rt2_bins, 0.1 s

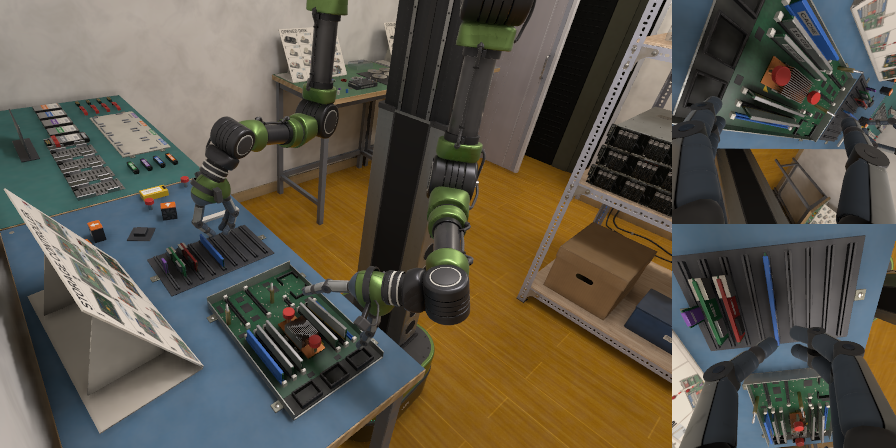R 493 -145 100, -4 2 -100, -99 11 5, 14, tips 0 -16 146, 12 15 146, -12 15 146. L 475 248 100, 18 -54 -82, 32 -76 57, 126, tips 0 75 146, 12 -74 147, -12 -74 146. Base. Camera 908 609 702, -62 -55 -57, -70 71 7

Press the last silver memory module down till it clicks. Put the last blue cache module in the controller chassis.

0 129 125 119 128 128 128 227 128 128 128 128 128 128 128 128 128 129 126 128 132 117 118 0 128 128 128 128 128 128 128 128 128 128 128 128
